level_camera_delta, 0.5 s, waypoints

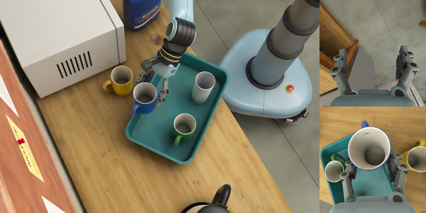R 22 1116 461, -37 78 -51, -70 13 71, 66. L 802 1112 348, 0 100 0, 99 0 -12, 104. Camera 2028, 5 93 36, 100 -5 0

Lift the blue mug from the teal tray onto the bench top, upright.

R368510454500539501490 L500500500
